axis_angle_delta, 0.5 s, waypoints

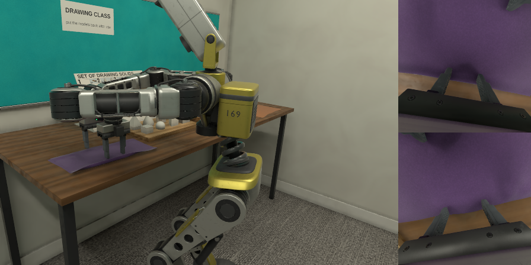R 494 37 25, -1 0 -100, 42 91 0, 73. L 370 94 25, 0 0 -100, -42 -91 0, 56. Base. Camera -211 939 437, 27 -91 -31, -95 -30 5

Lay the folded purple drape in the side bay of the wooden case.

right position: 0.0 0.0 -1.3; rotation: 0.63 -0.77 0.14 0.4
left position: 0.1 0.0 -1.3
base: 0.0 0.0 0.0
